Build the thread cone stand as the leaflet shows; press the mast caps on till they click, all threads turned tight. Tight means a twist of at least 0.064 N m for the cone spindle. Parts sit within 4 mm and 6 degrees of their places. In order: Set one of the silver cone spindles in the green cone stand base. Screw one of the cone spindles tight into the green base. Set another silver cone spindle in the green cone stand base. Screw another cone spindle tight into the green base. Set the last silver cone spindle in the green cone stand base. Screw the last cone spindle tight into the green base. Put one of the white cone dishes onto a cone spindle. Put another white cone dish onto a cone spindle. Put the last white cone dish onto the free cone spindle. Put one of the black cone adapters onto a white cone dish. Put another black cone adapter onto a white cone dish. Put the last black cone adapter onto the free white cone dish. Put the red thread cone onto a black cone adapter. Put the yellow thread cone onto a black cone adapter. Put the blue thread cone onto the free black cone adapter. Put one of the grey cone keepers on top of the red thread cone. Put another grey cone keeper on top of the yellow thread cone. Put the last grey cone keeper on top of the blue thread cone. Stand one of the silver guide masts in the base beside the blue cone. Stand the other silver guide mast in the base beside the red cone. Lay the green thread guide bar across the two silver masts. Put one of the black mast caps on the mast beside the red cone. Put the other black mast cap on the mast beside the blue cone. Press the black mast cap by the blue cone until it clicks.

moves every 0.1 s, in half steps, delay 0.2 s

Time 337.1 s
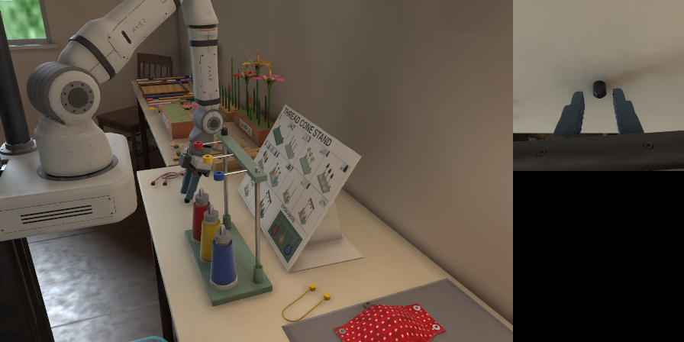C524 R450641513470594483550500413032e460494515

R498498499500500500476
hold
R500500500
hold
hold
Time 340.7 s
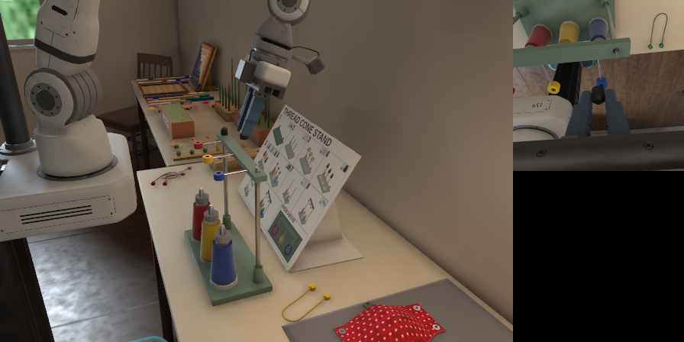C524 R498560422467594488534500406015e441456446

R514518496
hold
hold
hold
R495512496
R492524493
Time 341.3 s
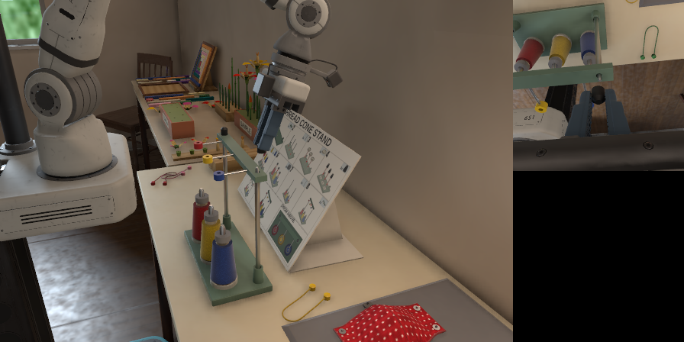C524 R503564420468594488534500406015e446459444

R490532493499502502500
R492530493
R495526496
R498518499
R502512501
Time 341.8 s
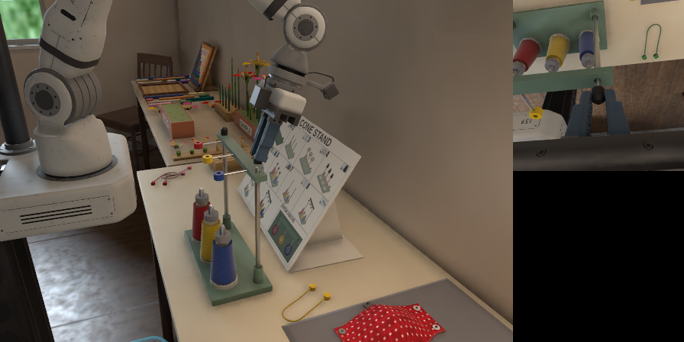C524 R501570419467594488534500406015e448460443

R504510501
hold
hold
hold
R502504501
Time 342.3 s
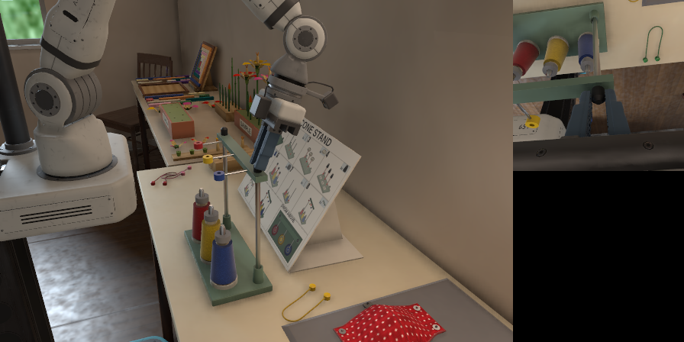C524 R501573419467594488534500406015e450461443

R504510501
R504514501
R502518501
R500522500
R499526502
hold
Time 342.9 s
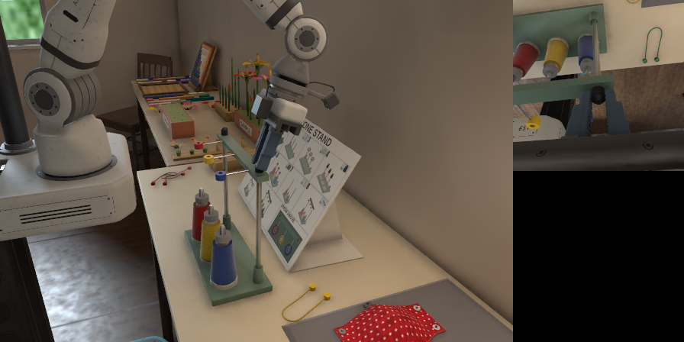C524 R502574419467594488534499406015e451461443

hold
hold
R498508499
R498502499500500500514
R498500499
hold
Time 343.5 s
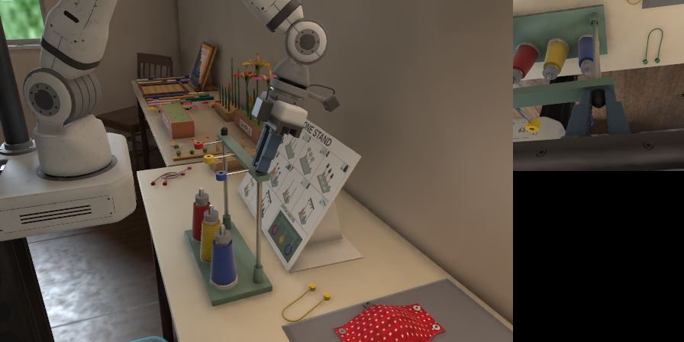C524 R502574419467594488534499406014e451462443

hold
hold
hold
R498498499
R501484498
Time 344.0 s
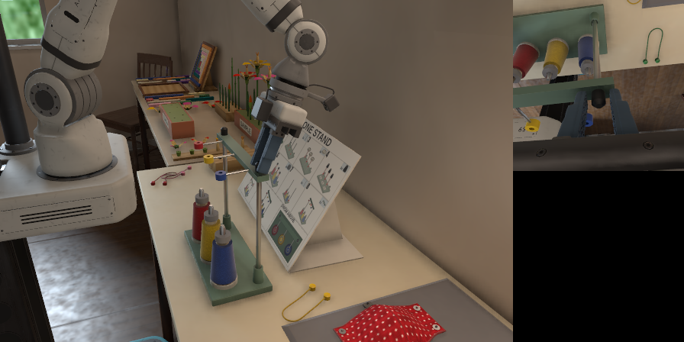C524 R502574419467594488534499406028e451461443

R501470498
R500464500
R498470501501500498500
R500484500504500495500
R500496500506500487500
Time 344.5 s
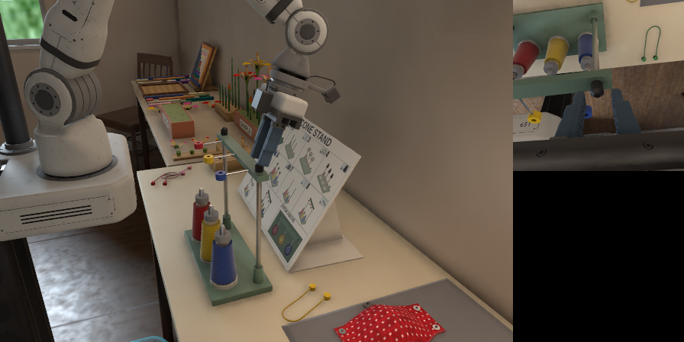C524 R502569419467594488534499406028e447459443

R501504498508500479500
R500506500510500472500
R500508500512500468500
R502508501512500468500
R502506501507500475500
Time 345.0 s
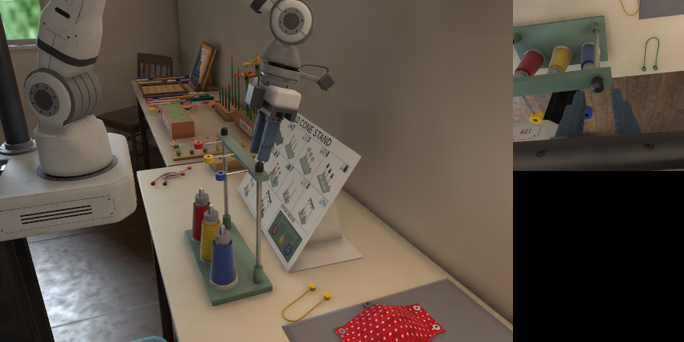C524 R502569419483598494534500406028e439456443

R500502500506500481500
R500502500
R500500500
hold
hold
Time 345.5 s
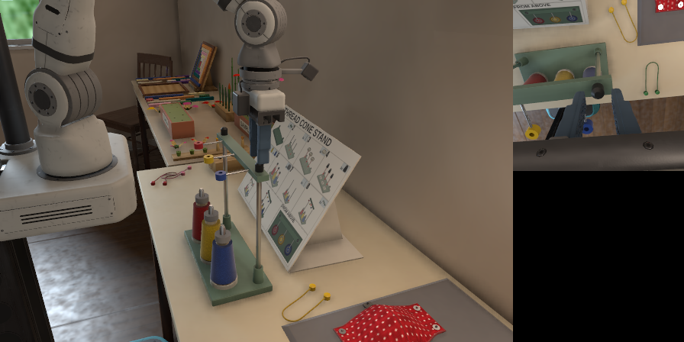C524 R502570419500600500534500406028e433454443

R500500500500500500471
hold
R500500500
hold
hold
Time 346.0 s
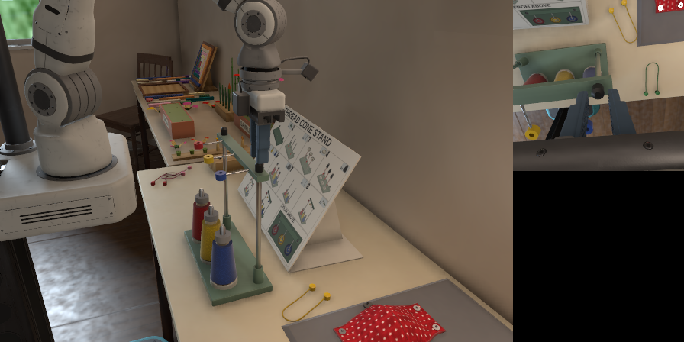C524 R502570419500600500534500406013e433454443

hold
hold
R500506500
R500512500
R500516500
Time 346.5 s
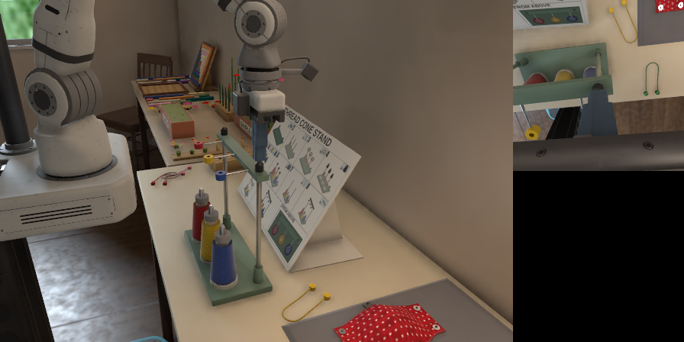C524 R502570419500600500534500406000e434454443

R500514500
R498514501
hold
hold
R500520500
R500524500
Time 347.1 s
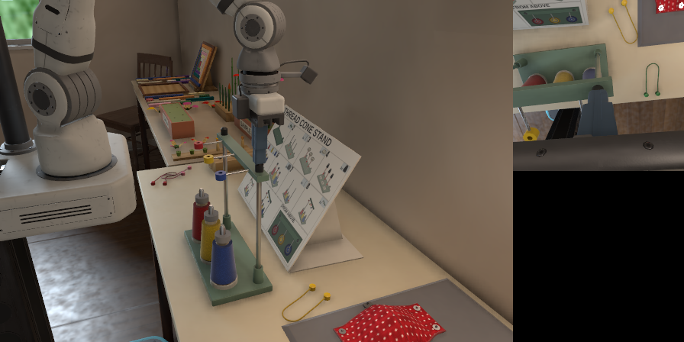C524 R502571419500600499534499406000e434454443

R498526499
hold
hold
hold
R499508502
R499494502501500502528
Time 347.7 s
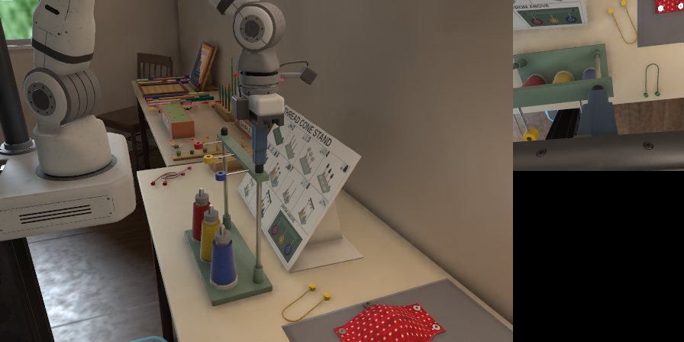C524 R502572419501600499534499406000e435454443

R500490500
hold
hold
hold
hold
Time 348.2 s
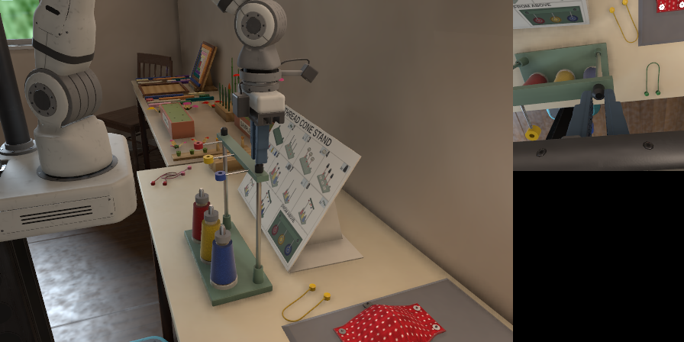C524 R502570419500600500534500406022e434454443

R500500500
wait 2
R500508500
R500514500
R500518500
R500516500
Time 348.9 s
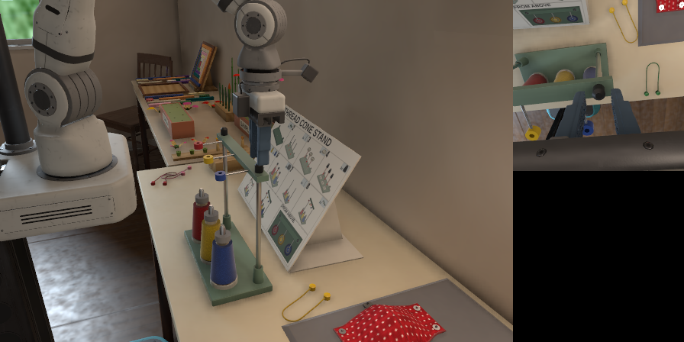C524 R502571419500600500534500406028e435454443

R500512500
hold
hold
R500500500500500500480
hold
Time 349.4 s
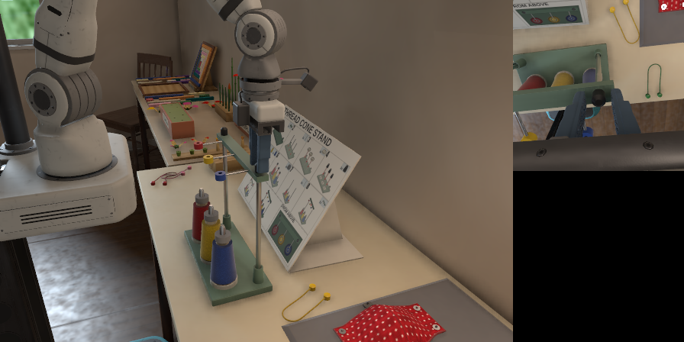C524 R502574419500600500534500406028e436455442

hold
hold
hold
hold
hold
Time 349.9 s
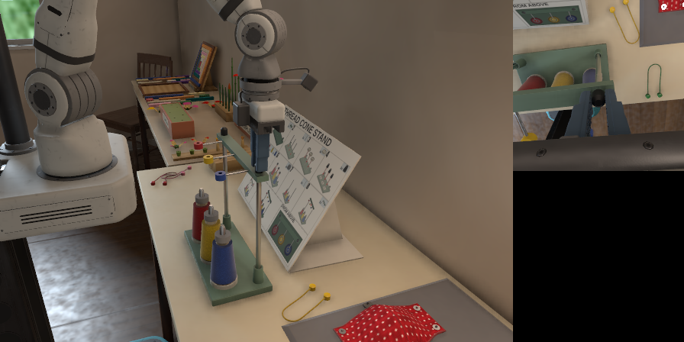C524 R502574419500600500534500406014e436455442

hold
hold
R500502500
R500498500
R500494500
R500494500
hold
R500498500
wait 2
R503502503
R507504504
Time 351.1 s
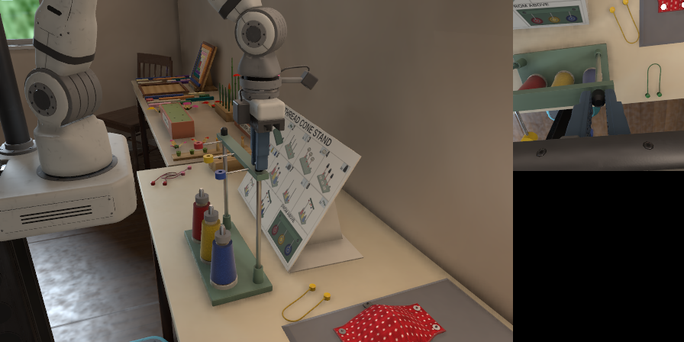C524 R502573419500600500534500406014e436455442

R511504505
R512502503
R504500501501500498500
R496500499
R492500498
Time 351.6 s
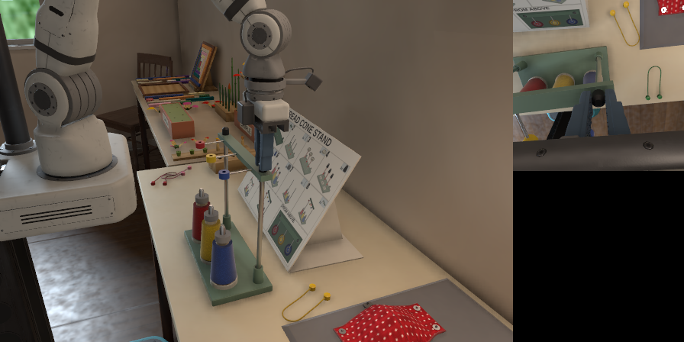C524 R504574420500600500534500406014e437455442

R490500497
hold
R496498499
hold
hold
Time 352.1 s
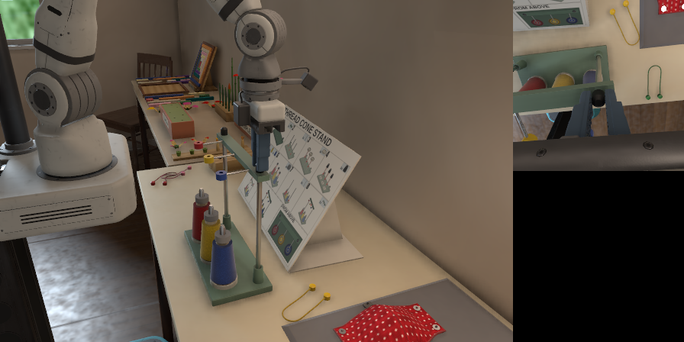C524 R503574419501600500534500406014e436455442

R500500500500500500514
hold
hold
hold
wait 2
R500488500
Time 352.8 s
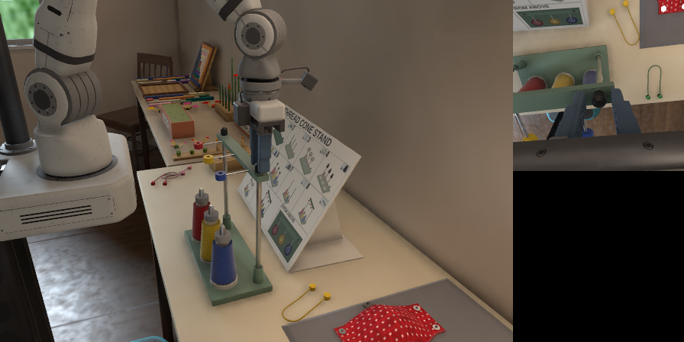C524 R503574419501600500534500406028e436455442

R498472499499500502500
R497446503498500508500
R493426508496500513540
R484412525491500522540
R475412541489500530540
R470426552488500532540
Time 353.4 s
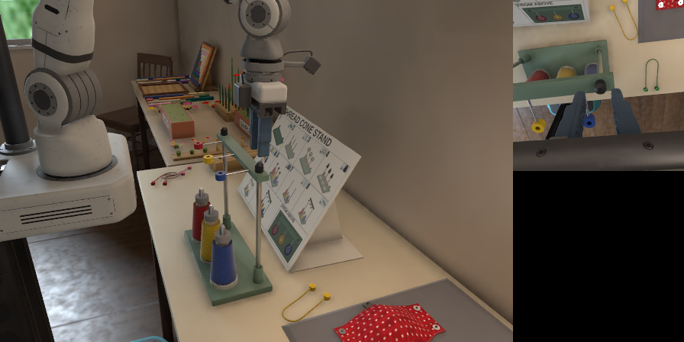C524 R501560421492600497534500406034e430453446

R472446552490500526540
R477474541495500517540
R486494527497500510540
R492504512501500504540
R499502504
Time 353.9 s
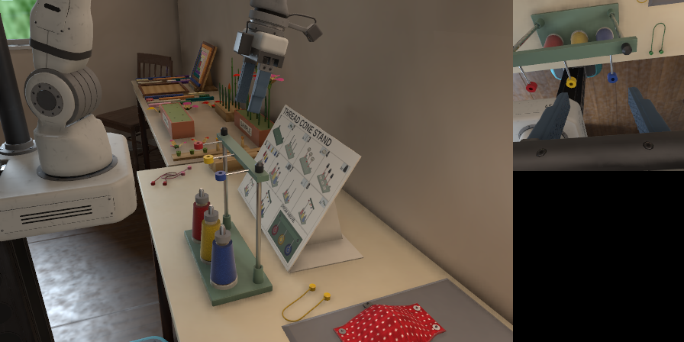C524 R495548432474596490534500406075e428452450

hold
hold
hold
hold
hold
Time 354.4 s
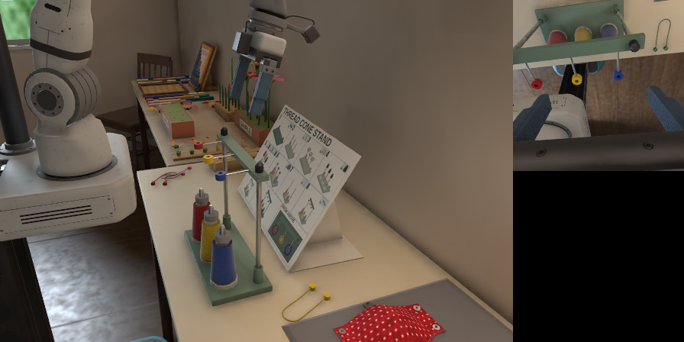C524 R495548433473596490534500406110e428452450

hold
hold
hold
hold
hold
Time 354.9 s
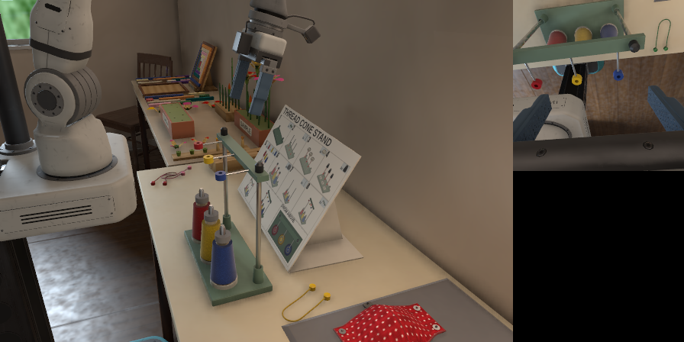C524 R495548433473596490534500406110e428452450

hold
hold
hold
hold
hold
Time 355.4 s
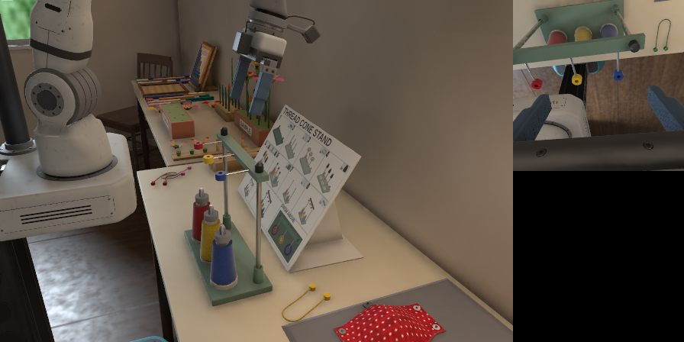C524 R495548433473596490534500406110e428452450

done
